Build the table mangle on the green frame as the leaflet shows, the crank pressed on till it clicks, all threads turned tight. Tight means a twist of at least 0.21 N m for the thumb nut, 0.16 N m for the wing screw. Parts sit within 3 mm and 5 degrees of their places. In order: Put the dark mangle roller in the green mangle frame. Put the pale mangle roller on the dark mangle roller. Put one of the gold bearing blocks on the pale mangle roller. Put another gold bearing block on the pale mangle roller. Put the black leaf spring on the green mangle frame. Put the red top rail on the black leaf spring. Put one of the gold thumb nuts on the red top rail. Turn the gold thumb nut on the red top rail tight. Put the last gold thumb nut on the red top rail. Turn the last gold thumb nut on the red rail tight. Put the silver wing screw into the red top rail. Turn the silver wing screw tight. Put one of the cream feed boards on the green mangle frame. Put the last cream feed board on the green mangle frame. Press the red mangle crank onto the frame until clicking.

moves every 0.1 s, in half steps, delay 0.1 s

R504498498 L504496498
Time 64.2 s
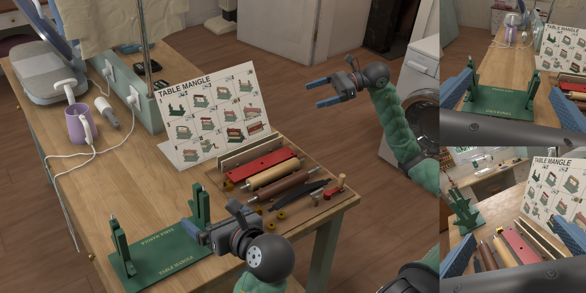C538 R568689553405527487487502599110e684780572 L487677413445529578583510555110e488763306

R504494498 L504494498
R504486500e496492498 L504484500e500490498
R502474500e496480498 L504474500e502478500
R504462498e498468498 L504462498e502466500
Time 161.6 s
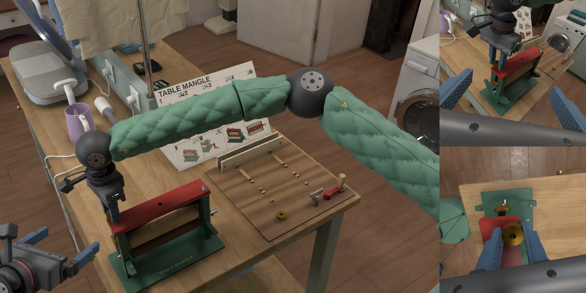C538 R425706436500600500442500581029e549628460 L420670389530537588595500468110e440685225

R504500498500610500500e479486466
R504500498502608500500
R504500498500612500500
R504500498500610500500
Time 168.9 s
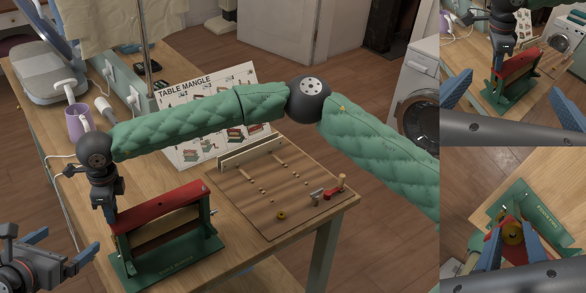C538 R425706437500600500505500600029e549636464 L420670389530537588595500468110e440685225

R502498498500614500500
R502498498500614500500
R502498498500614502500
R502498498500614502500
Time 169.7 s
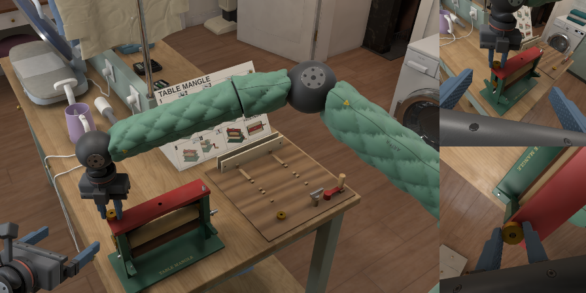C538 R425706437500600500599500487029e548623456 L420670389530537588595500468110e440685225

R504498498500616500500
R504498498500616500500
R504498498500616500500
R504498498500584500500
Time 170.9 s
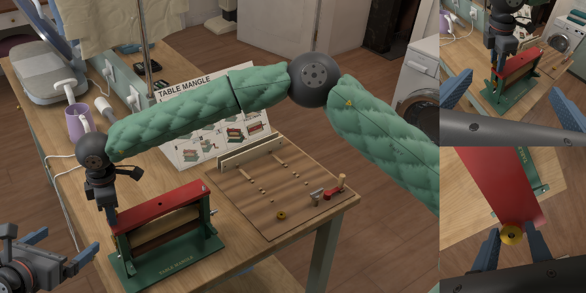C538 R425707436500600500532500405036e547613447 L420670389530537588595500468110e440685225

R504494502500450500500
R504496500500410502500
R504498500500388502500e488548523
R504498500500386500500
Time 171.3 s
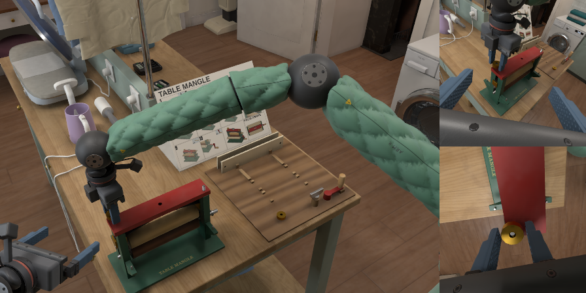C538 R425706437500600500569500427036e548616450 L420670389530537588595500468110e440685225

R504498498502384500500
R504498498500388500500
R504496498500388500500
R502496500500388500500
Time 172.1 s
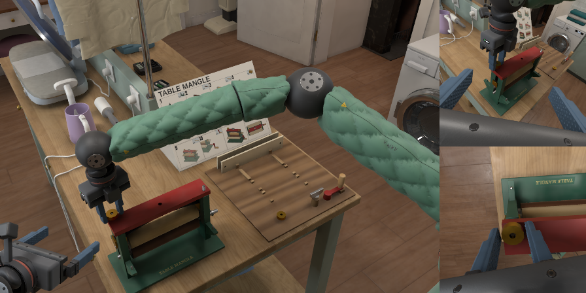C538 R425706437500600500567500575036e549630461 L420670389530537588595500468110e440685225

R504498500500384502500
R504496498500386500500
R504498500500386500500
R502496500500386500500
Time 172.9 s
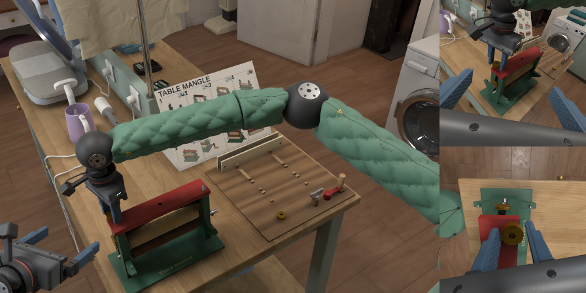C538 R425707437500600500420500560036e549642467 L420670389530537588595500468110e440685225

R502496498500386500500
R504498498500386500500
R504498498500386500500
R504496500500388500500e485526490
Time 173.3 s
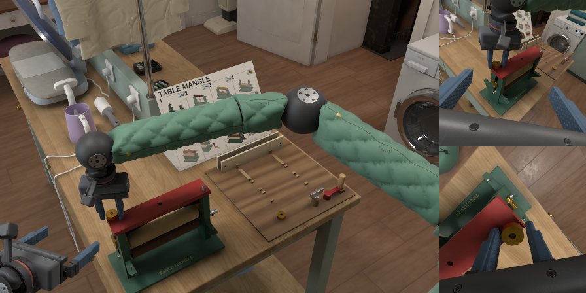C538 R425707436500600500402500482036e549646468 L420670389530537588595500468110e440685225

R502496500500384500500
R504496500500396500500
R504498498500434500500
hold
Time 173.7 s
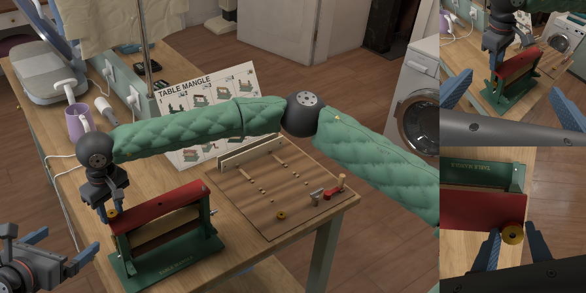C538 R425706437500600500441500419036e548649469 L420670389530537588595500468110e440685225

hold
R504496498500500500464
hold
hold
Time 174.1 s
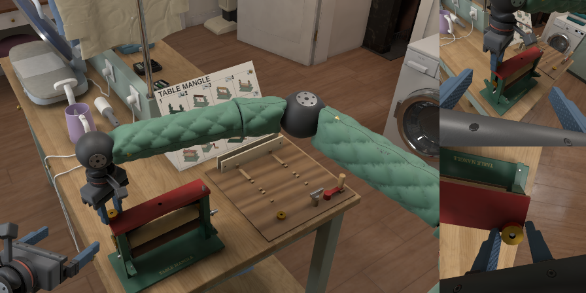C538 R425706436500600500445500416034e548650469 L420670389530537588595500468110e440685225

hold
R502496500500512500500
R502496500500552502500
R502498500500592502500
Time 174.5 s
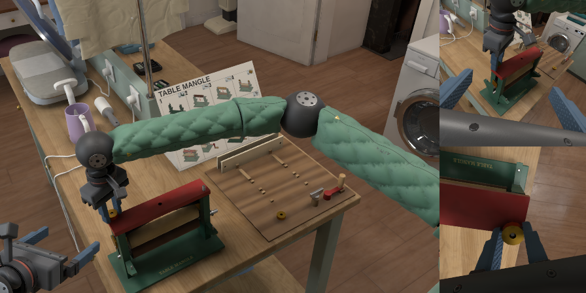C538 R425706437500600500439500420029e548650469 L420670389530537588595500468110e440685225

R502498500500610500500e486490481
R502498500500616500500
R502498498500614500500
R502498500500614500500
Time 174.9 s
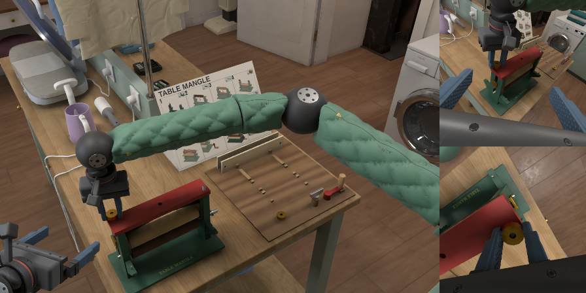C538 R425706437500600500401500486029e549646468 L420670389530537588595500468110e440685225

R502498500500616500500
R504498500502614500500
R504498500502614500500e484484476
R504498498500614500500
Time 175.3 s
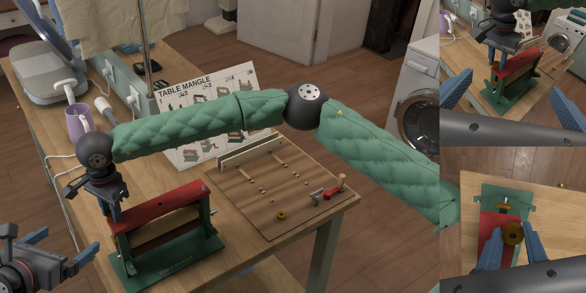C538 R425707437500600500423500563029e549643467 L420670389530537588595500468110e440685225

R504498498500616500500
R504498498500612500500
R504498498500614500500
R504498498500616500500
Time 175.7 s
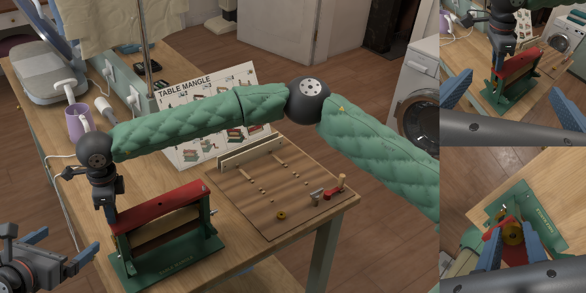C538 R425707437500600500494500600029e549637465 L420670389530537588595500468110e440685225

R504498498500616500500e481484472
R504498498500614500500
R504498498500616500500
R504498498500614500500
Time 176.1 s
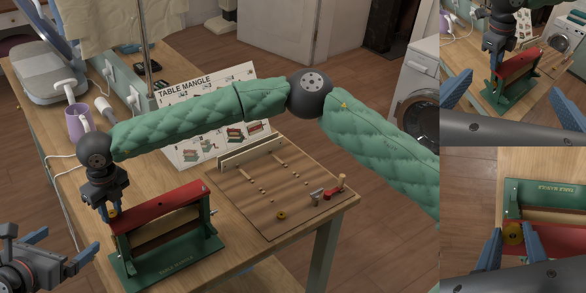C538 R425707437500600500570500572029e549631462 L420670389530537588595500468110e440685225

R504498498500614500500
R504498498500614500500
R504498498500616500500e478484462
R502498498500614500500
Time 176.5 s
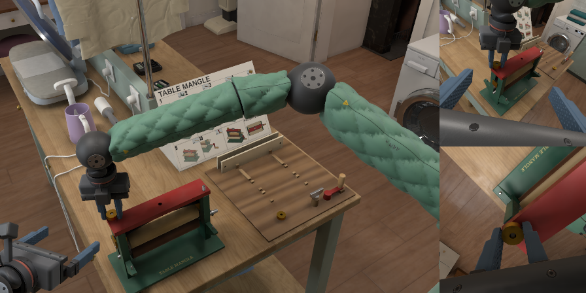C538 R425707437500600500600500497029e549625458 L420670389530537588595500468110e440685225

R502498498500614500500
R502498498500614500500
R502498498500616500500
R502498498500604500500
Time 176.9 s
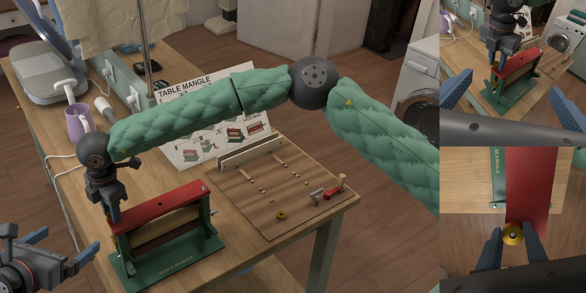C538 R425707437500600500565500424029e548618452 L420670389530537588595500468110e440685225

R502498498500564500500
R502496498500524500500
hold
hold
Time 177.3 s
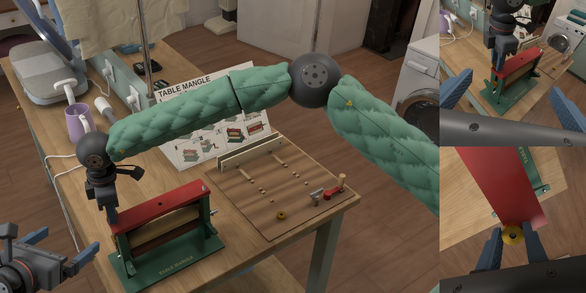C538 R425707437500600500531500405029e547614447 L420670389530537588595500468110e440685226

R502496498500498500510
R502496498500498500507
hold
hold
R506496501500490500500
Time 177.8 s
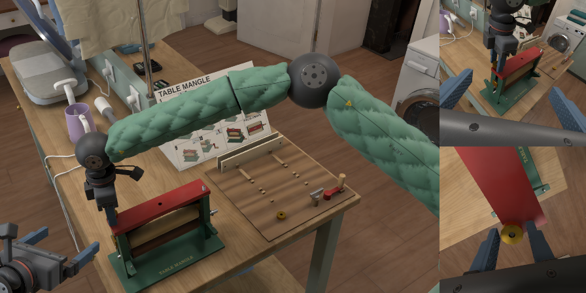C538 R424707436500600500532500405039e547614447 L420670389530537588595500468110e440685225

R506496501500454500500
R504496500500416500500
R504498502500398500500
R504498500500394502500
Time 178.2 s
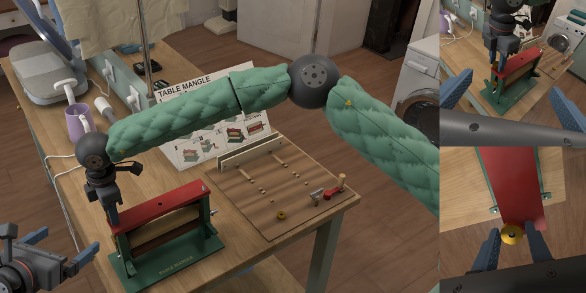C538 R425707436500600500559500419036e548616450 L420670389530537588595500468110e440685226

R504498498500394500500
R502496498500396500500e485546513
R502496498500394500500
R504496498500396500500
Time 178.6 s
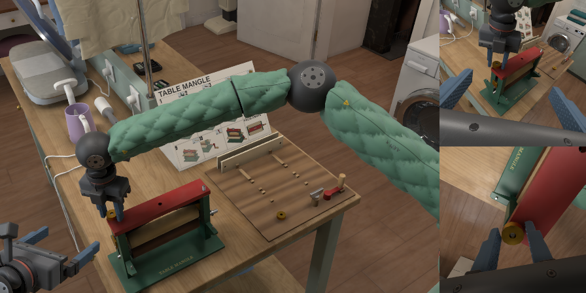C538 R425707437500600500599500483036e548623456 L420670389530537588595500468110e440685225

R504498498500394500500
R504498500500394500500
R504498500500396500500
R504496500500394502500
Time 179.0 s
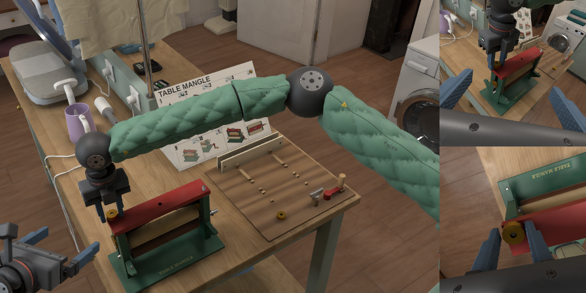C538 R425707436500600500583500556036e549629461 L420670389530537588595500468110e440685225

R504496498500392500500e486542503
R504496498500394500500
R504498498500394500500
R504498500500394500500
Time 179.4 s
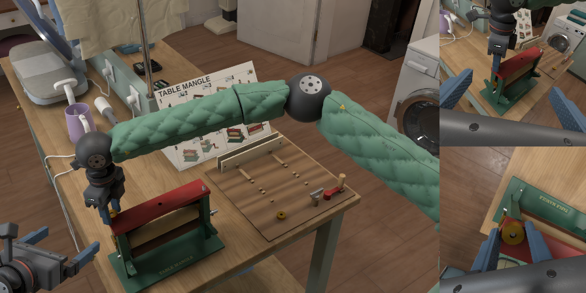C538 R425707436500600500521500598036e549635464 L420670389530537588595500468110e440685225

R504498500500394500500e482536496
R502496500500396500500
R502496498500396500500
R504496498500394500500
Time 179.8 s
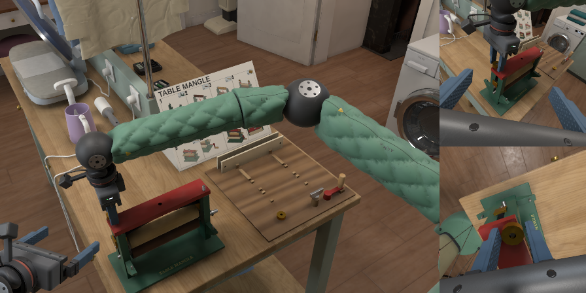C538 R425707437500600500448500585036e549640466 L420670389530537588595500468110e440685225

R504498498500392500500
R504496500500394500500
R504498498500394500500e483526490
R504496498500404500500
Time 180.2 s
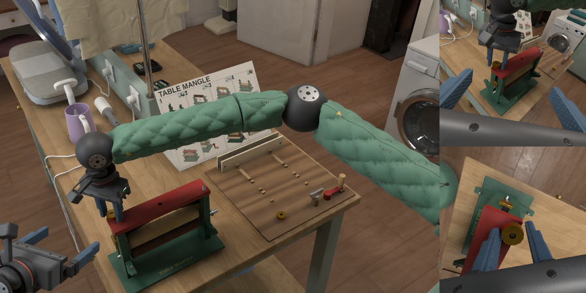C538 R425707437500600500403500525036e549645468 L420670389530537588595500468110e440685225

R502496498500442500500
R504498500500480500500
hold
R504496500500500500464
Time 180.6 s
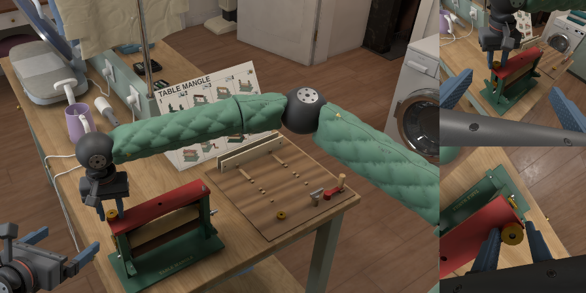C538 R425707436500600500402500480036e549646468 L420670389530537588595500468110e440685225

hold
hold
hold
hold
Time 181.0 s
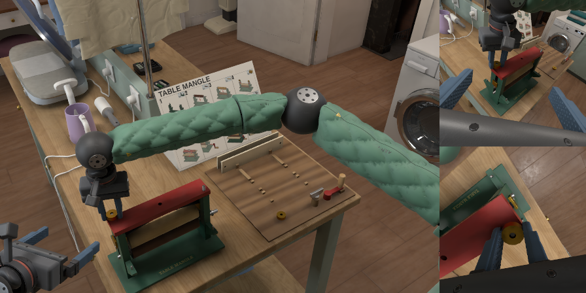C538 R425707437500600500402500480028e549646468 L420670389530537588595500468110e440685225

hold
R502496498500510502500
R502496498500546502500
R502496498500584502500
R502496498500602500500
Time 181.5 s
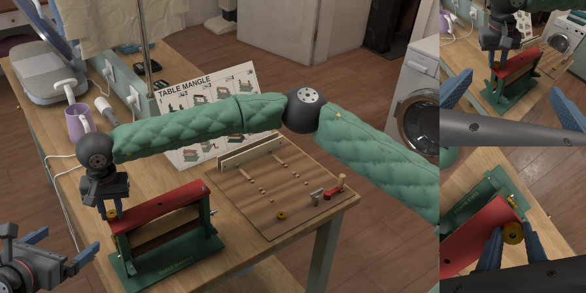C538 R425707437500600500400500494028e549646468 L420670389530537588595500468110e440685225

R502496498500606500500
R502496498500604502500
R502496498500604502500e488488481
R504496498500606500500
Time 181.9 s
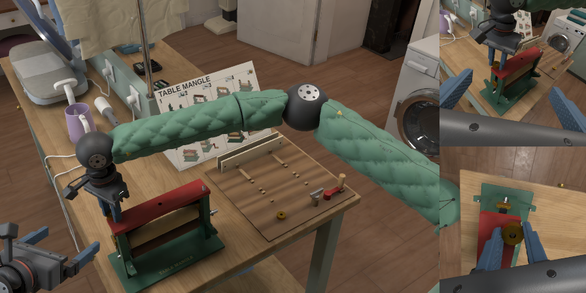C538 R425707437500600500422500563028e549643467 L420670389530537588595500468110e440685225

R504496498500606500500
R504496498500604500500
R504496498500606500500
R504496498500606500500e482488474
